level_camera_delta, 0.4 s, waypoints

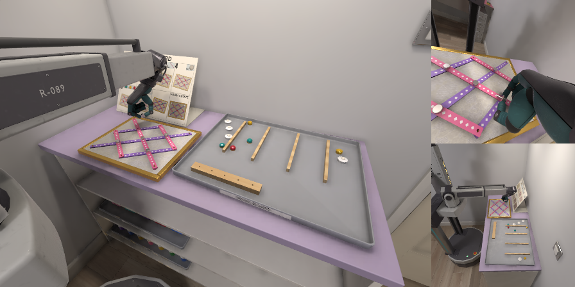R -301 385 719, 13 98 -13, -89 6 -46, 0, tips 18 34 104, 19 60 104, 7 34 78, -8 30 71, -17 31 63. Base. Camera 458, -1 58 81, 100 1 0

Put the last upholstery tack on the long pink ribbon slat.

R571500484510550487501t500501498i500497498m500500500r500500500l501500500 B500500500
